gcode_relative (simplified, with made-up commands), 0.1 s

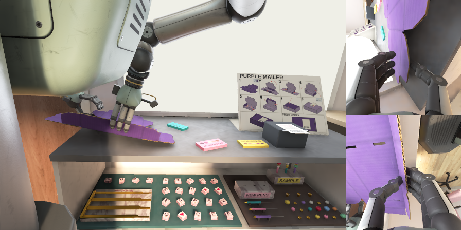R 444 -15 809, 0 32 -95, -100 0 0, 0, tips 0 -9 145, 23 4 146, 0 6 147, -23 8 146. L 707 163 786, -1 -85 -53, -9 53 -84, 36, tips 0 27 145, 23 -26 147, 0 -26 146, -23 -26 147. Base. Camera -163 -166 1029, 96 -4 -28, -4 -100 4

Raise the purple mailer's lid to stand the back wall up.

T1 G91 G1 X0.0 Y0.0 Z0.0 A0.0 B0.0 C0.0 S0.2
T2 G91 G1 X0.5 Y-9.8 Z-3.3 A0.0 B0.2 C0.1 S35.7
